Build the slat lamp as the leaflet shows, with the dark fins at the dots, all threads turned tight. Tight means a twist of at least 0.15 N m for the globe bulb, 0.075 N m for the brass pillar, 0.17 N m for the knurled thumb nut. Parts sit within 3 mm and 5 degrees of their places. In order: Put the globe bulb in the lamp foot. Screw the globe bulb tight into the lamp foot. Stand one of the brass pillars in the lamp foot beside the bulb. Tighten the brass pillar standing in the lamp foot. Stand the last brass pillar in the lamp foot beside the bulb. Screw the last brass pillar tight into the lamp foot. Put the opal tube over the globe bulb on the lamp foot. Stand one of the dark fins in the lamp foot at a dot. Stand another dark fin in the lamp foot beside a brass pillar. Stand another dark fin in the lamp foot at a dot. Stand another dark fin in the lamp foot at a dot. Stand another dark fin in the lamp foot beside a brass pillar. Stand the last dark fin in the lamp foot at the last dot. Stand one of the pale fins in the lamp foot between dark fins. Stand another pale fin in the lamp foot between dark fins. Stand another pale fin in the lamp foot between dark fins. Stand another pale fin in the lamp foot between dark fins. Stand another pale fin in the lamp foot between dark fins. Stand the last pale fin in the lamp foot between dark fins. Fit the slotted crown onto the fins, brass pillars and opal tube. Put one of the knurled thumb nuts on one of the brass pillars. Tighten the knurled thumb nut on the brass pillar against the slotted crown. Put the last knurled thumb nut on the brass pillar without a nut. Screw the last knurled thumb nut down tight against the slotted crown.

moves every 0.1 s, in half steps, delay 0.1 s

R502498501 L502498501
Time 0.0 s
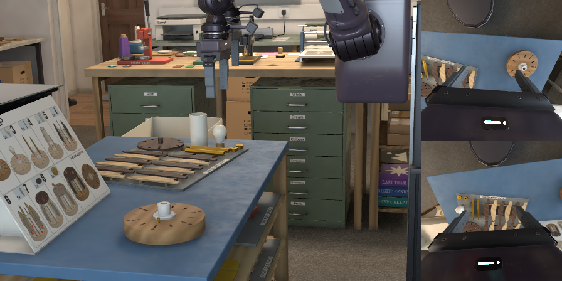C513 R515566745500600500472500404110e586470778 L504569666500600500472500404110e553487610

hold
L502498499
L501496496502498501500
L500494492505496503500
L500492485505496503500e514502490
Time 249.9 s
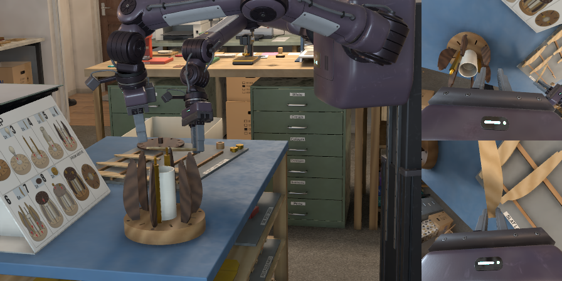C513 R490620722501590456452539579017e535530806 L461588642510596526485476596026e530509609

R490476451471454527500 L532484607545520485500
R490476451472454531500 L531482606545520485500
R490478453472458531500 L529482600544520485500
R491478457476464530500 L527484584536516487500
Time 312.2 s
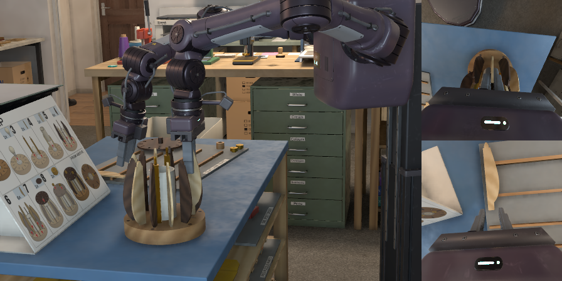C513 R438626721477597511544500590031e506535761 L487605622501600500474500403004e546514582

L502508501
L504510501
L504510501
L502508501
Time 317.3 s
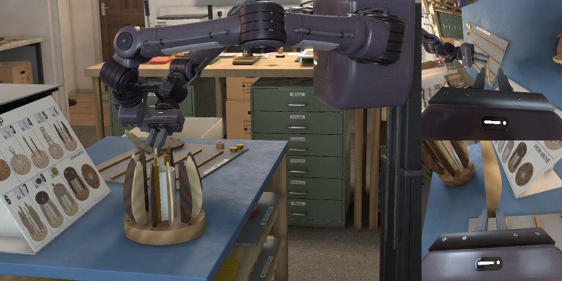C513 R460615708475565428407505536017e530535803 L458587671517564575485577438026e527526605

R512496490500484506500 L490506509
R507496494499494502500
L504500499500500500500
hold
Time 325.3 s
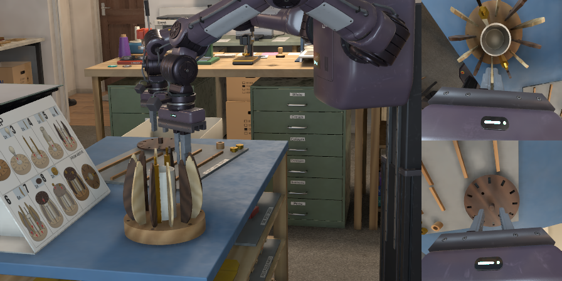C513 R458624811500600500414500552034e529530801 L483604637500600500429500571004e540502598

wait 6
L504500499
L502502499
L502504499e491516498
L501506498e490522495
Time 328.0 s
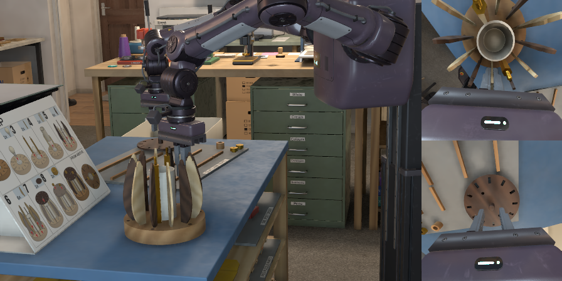C513 R458624811500600500414500552034e529530801 L483612637500600500429500571004e537511595

hold
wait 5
R504502499 L501498498500500500510
R504508499 L501498498500500500505
R501518498
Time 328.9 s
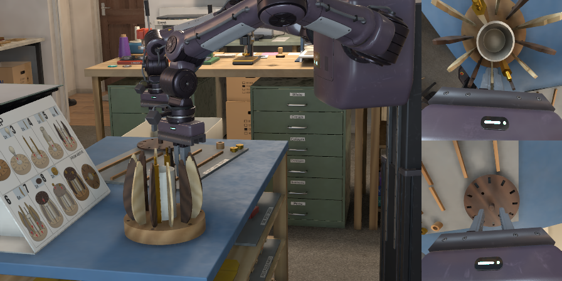C513 R458625811500600500414500552034e529530801 L482612637501600500429500571004e537511595

R501526498 L504500499
R503528497
R504526499e489526491
R504518499
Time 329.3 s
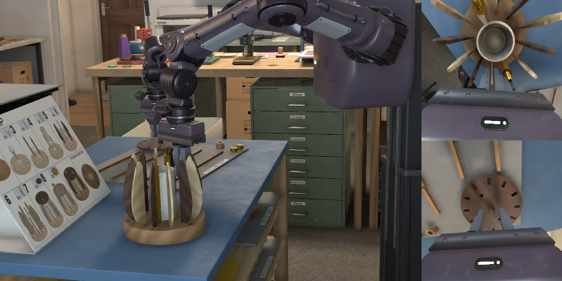C513 R458630811500600500414500552034e527533800 L482612637501600500429500571008e537511595

R504510499500500500466
hold
hold
hold
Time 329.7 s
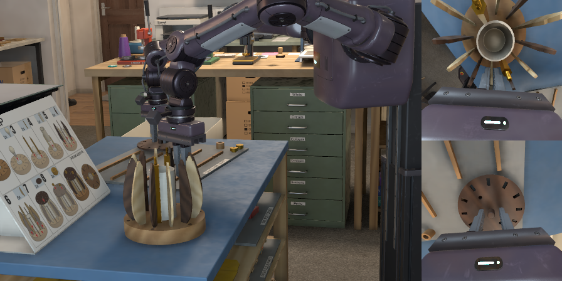C513 R458633811500600500414500552028e527535799 L483612637501600500429500571008e537511595

hold
hold
hold
R503492497 L504498501
R505484494 L509496503
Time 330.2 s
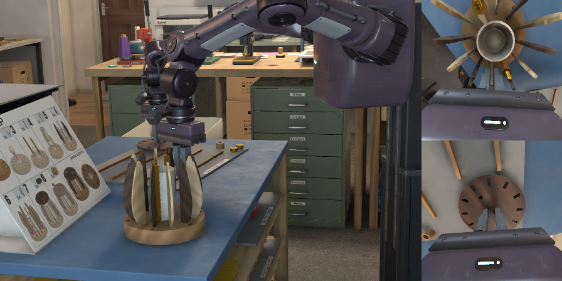C513 R458633811500600500414500552015e527535799 L483612637501600500429500571008e537511595

R509474487 L516490512
R513464473 L522484519
R518460449500498500500 L528478523
R526462426499496498500 L530478524
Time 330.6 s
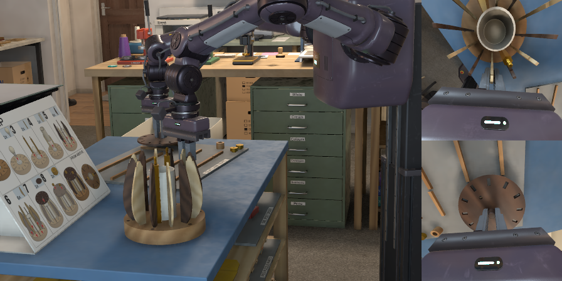C513 R459627807500600500414500551015e529533802 L486609641501600500429500571008e537510595

R531464407499496498500 L529480521
R534464396501496498500 L522482517
R535464394501494496500 L517486509
R535464392499494496500e488480487 L515488500
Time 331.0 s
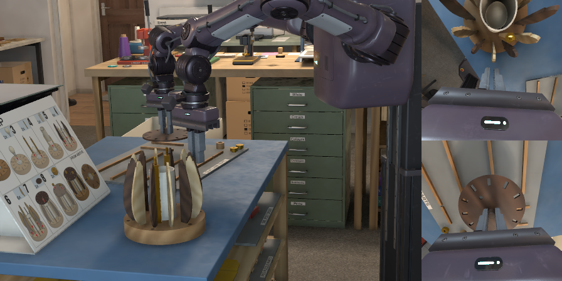C513 R466620786501600501412501548015e533529805 L491605646500600500429500571008e538508595

R537466391499494498500e484470482 L518480491502502501500
R537464391499494498500e478464473 L524470482502504501500
R537464391499496496500e471464467 L527462471503504503500
R537464391499496496500e468468462 L527460463503506503500
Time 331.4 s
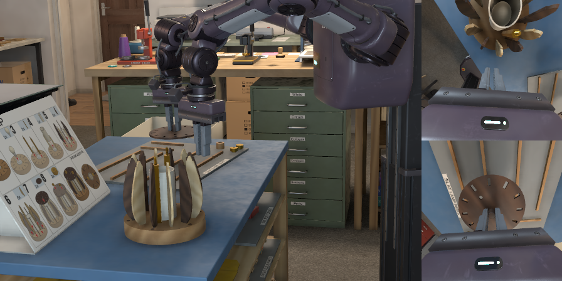C513 R474612762503600501410502544015e531523802 L495600643500600501431499572008e542506591

R535464392499494498500e467462453 L519460453
R535466392499494498500e466462448 L511462447500504500500
R534466396499496496500e468458443 L506468448502504499500
R532468405499496496500e470464442 L500474452503502497500
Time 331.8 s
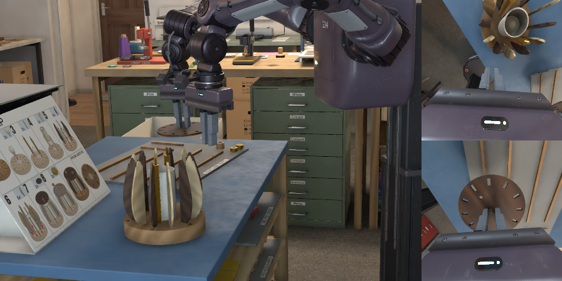C513 R481605739505600501409504541015e525515793 L498591633498600503433497574008e552503583

R525474424499496498500e476478453 L497480461503502497500
R521482444499496498500e482482461 L496486474503502497500
R513490467e492480471 L499492488503502497500
R506494486e497482482
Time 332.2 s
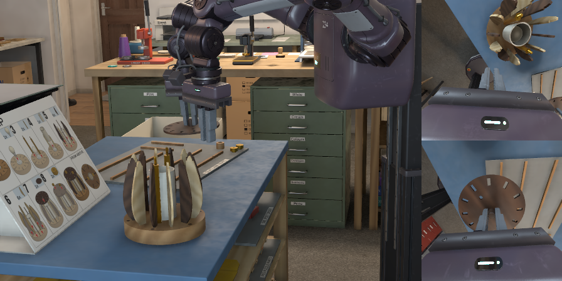C513 R486600723507600501408506538015e520509783 L497588625501600506434496575008e557503579

Re497494490 L502498501
L502498501
R502498501
hold
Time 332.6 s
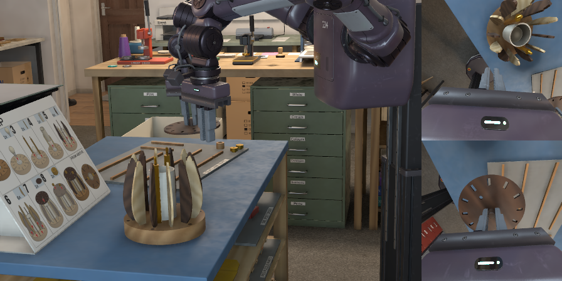C513 R487600722507600501408506539015e520507781 L497588625501600506435496575008e557503579

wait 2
R503498503
L503498503
hold
R502500501
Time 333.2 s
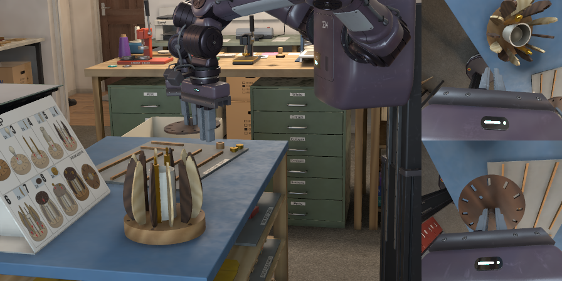C513 R487600722507600501408506539015e520506781 L497588625501600506435496575008e557503579

hold
hold
B500502499
B502508495
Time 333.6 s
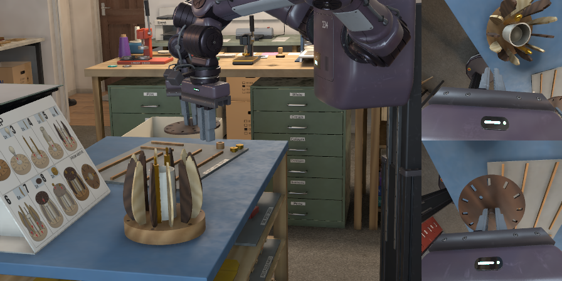C513 R487600722507600501408506539015e520507781 L497588625501600506435496576008e557503579

R502498499 B504517490
B505526484
B507534479
B509542475
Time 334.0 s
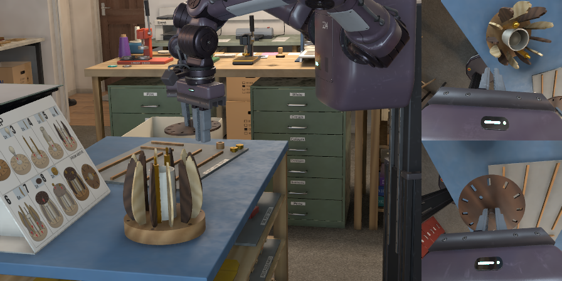C513 R487600718507600500409506542015e522507776 L494587621501600506438496578008e553503574

B510548472
B511553469
B512557466
B513559464
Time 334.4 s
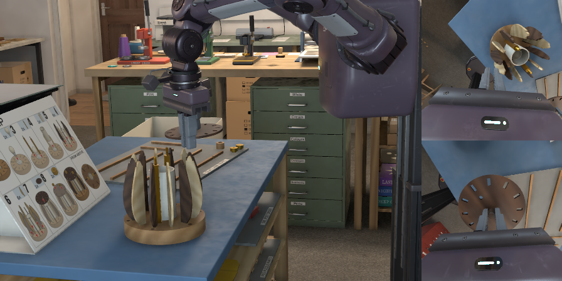C513 R488600706507600500414506550015e528507762 L486587608502600506445496583008e541503558

B514561463
B514561463
B513560463
B512558465
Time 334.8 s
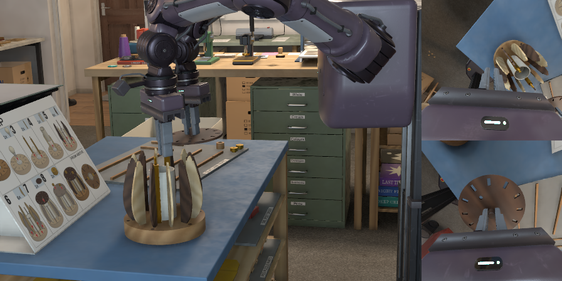C513 R487600691507600499420506560015e534507743 L474588595503600506455496589008e523503538

B512554468
B511549470
B509543474
B507536478
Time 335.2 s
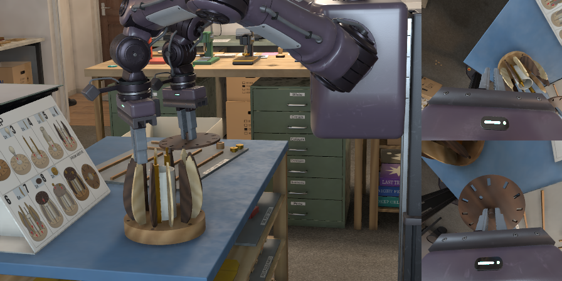C513 R485600679507600499426506567015e537507725 L463588584503600506464496593008e506503523

B506528483
B504520488
B502512493
hold
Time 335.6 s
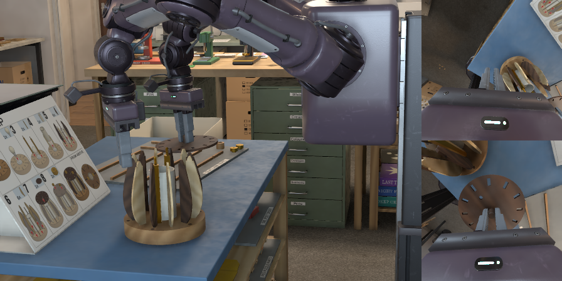C513 R484600673507600499430506571015e538507716 L457588579504600506468496595008e495503515

hold
hold
hold
hold
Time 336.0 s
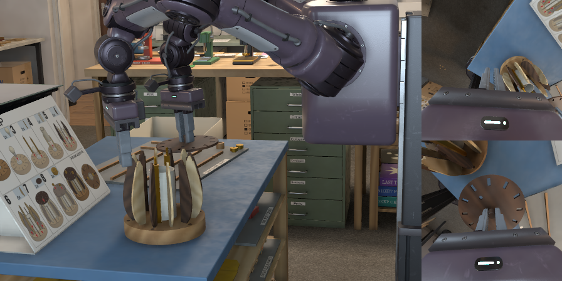C513 R484600674507600498430506571015e538507715 L457587580503600505468496595008e495503514

R500488494501500502500
R500476492501500504500
R496458480502500506500
R494442464500502508500e500464477
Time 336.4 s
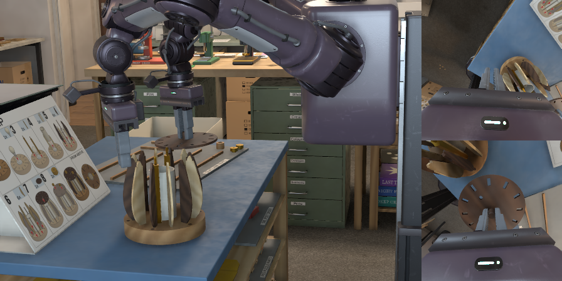C513 R484596672505600499430504571015e538506714 L457588579503600505468496595008e495503514

R487440441e488452460
R483448422499500502500e472462448
R480466404
R482484395498498499500
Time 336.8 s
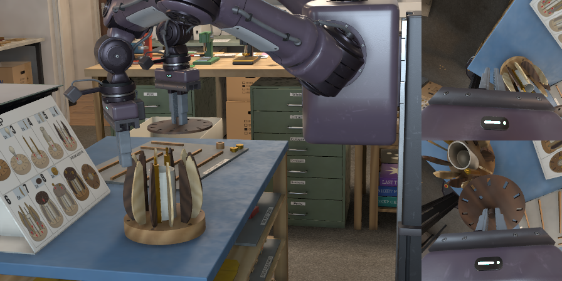C513 R480585658501600499430502571015e536497707 L457588579503600505468496595008e495503514

R486502396499498498500
R491512405502500501500
R495518426501500504500
R497518453501500504500
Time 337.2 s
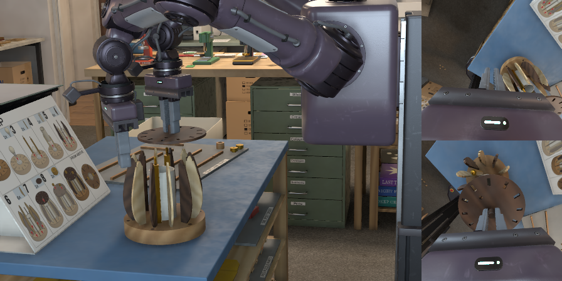C513 R477586635502600500429501571015e525497692 L456588579503600505468496595008e495503514

R500514479
R500508494
R502504499
hold
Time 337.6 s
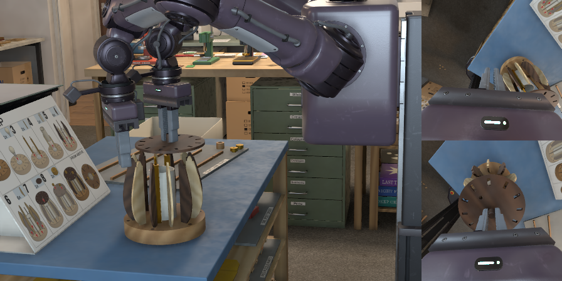C513 R476589630501600500430500571015e521498687 L457588579503600505468496595008e495503514

hold
hold
R502498501501500502500
R503498503
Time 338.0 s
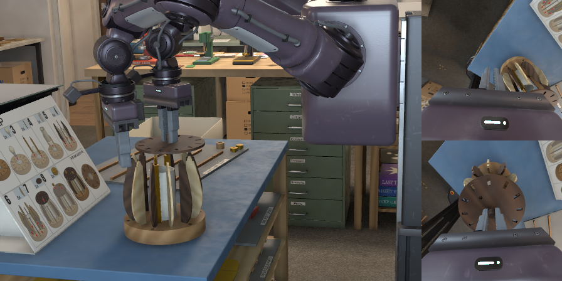C513 R476589630501600500430500571015e521498687 L457588579503600506468496595008e495503514

hold
hold
hold
hold
R499500496
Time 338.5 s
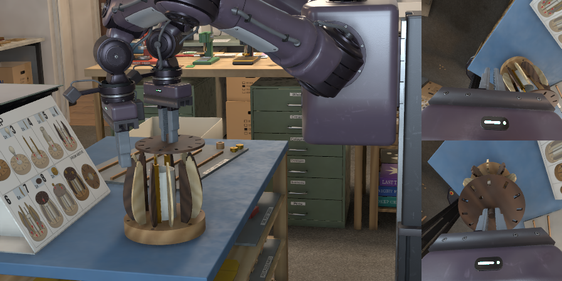C513 R476589631500600500430500571015e521498687 L457588579503600506468496595008e495503514

R493500492
R487500485
R482500482
R485502486
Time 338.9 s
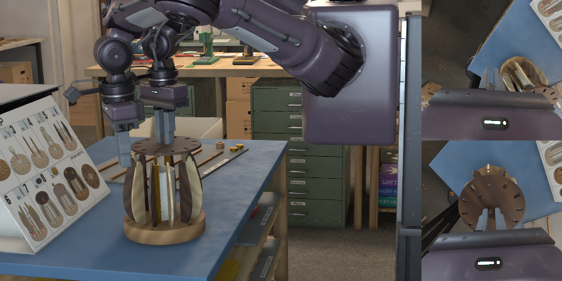C513 R473589628500600501430500571015e519499684 L457588579503600505468496595008e495503514

R491500490498498501500
R497498497
hold
hold
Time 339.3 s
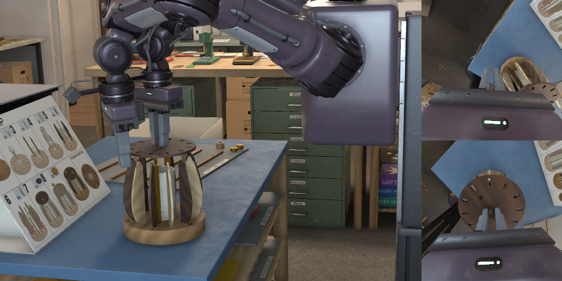C513 R471590626500600500429500570015e518499681 L457588579503600506468496595008e495503514

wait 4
R503500503
hold
hold
hold
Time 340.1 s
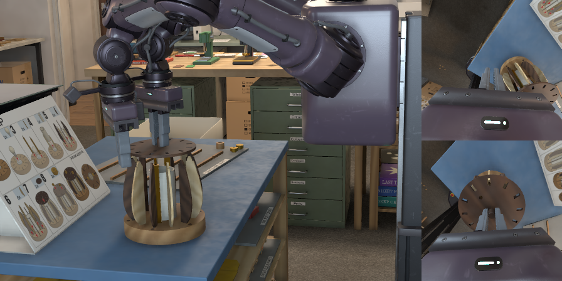C513 R471590626500600500429500570015e518499682 L457588579503600506468496595008e495503514

hold
R504500501
R504502501
R502506501
R503508503
R503506503
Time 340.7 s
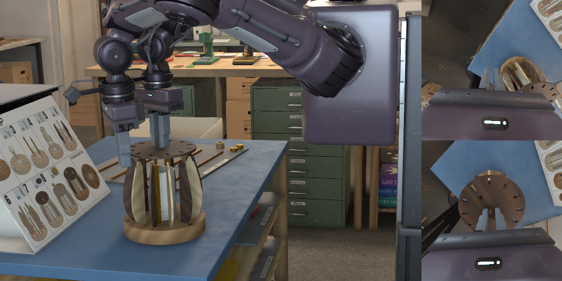C513 R471591626500600500429500570015e518500682 L457588579503600506468496595008e495503514

R502506501
R504506501
R504506501
R502508501
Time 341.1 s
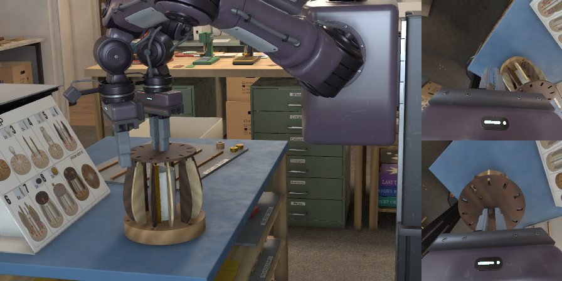C513 R471593626500600500429500570015e517501682 L457588579503600506468496595008e495503514

R502508501
R502506501
R502508501
R504508501
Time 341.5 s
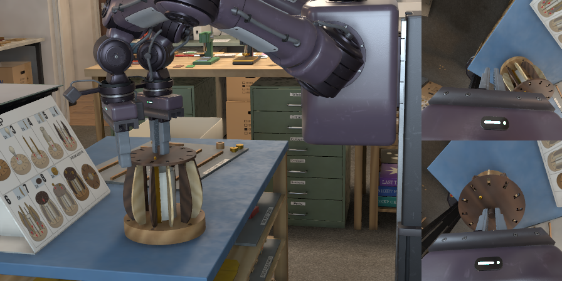C513 R471594626500600500429500570015e517502682 L457588579503600506468496595008e495503514

R504506501
hold
hold
R502500501500500500515
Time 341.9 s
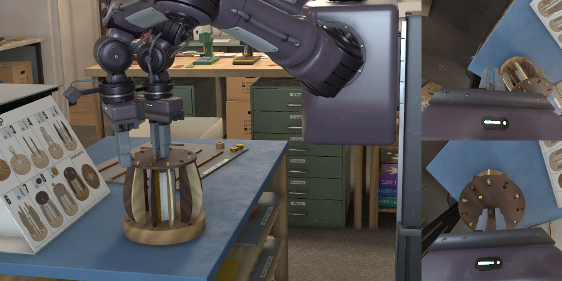C513 R471596626500600500429500570015e516503682 L457588579503600506468496595008e495503514

hold
hold
hold
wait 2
R503496503e501494496
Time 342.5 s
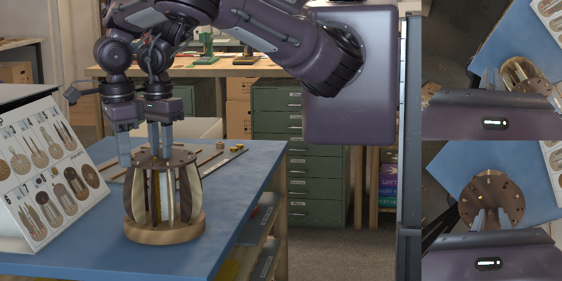C513 R471596626500600500429500570030e516503682 L457588579503600506468496595008e495503514

R503488503
R506478507
R509470516
R513470538500502500506
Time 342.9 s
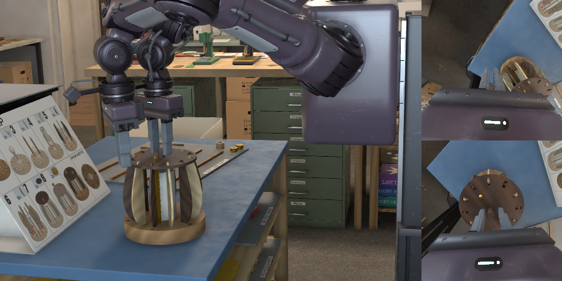C513 R471594626500600500429500570030e517501682 L457588579503600506468496595008e495503514

R521478565
R528490590498502501500
R532502607498504501500
R534510617498504501500
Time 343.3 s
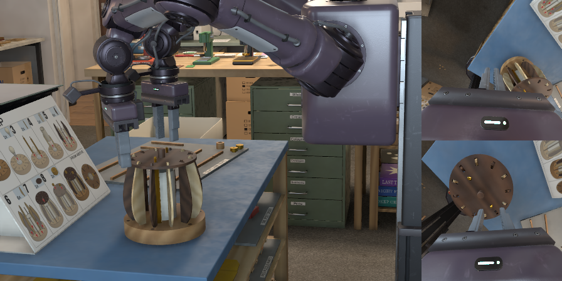C513 R475589639500600499430500571036e524498693 L457588579503600506468496595008e495503514

R537512618e564508575
R536516616500504500500e565510566
R536520615500506500500
R534526615
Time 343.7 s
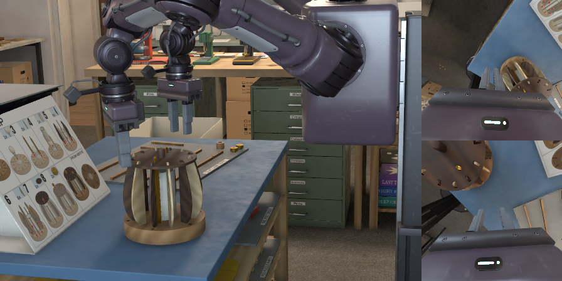C513 R482592666499600498432501573036e539500712 L457588579503600506468496595008e495503514

R534530615499504498500
R534534615501506498500
R534536615502506499500e553526532
R533534613502504499500
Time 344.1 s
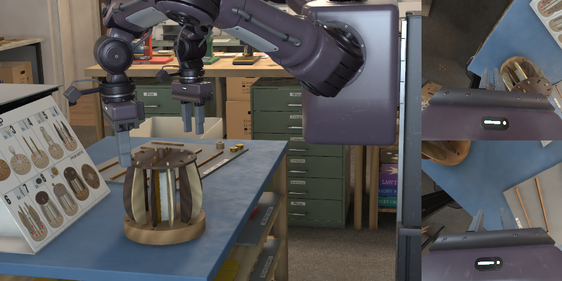C513 R489599691500600498435502576036e553508724 L457588580503600506468496595008e495503514

R533532611502504499500e549546531
R535534613502504499500e543548527
R538534614502506499500e542546521
R535530613502506499500e534542515
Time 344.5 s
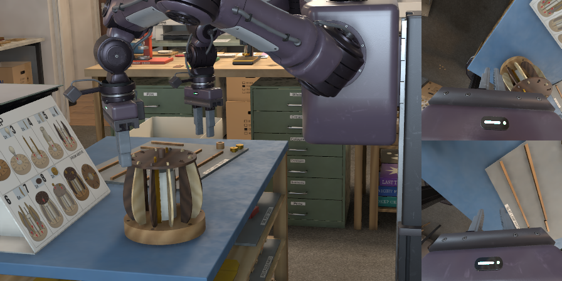C513 R496607717501600498437502578036e566516731 L457587580503600505468496595008e495503514

R535530613502504499500e524534510
R537530612502504499500e519530507
R537528612502504501500e512526505
R537528612502504501500e503522503
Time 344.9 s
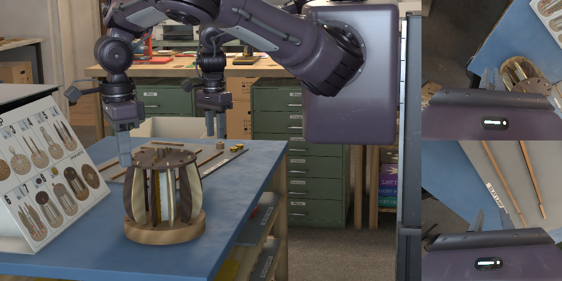C513 R504615743501600498440502580036e574525734 L457588580503600505468496595008e495503514

R537528610502504501500e488518501
R536530608502504501500e477518500
R533528605502504501500
R532526593502504501500
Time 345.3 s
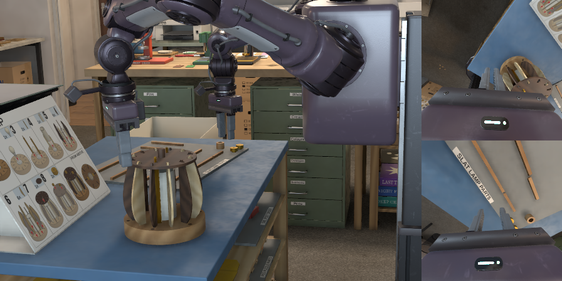C513 R512622768500600499443501582036e574530734 L457587580503600505468496595008e495503514

R525518576
R517512551502502501500
R510506526
R505500509
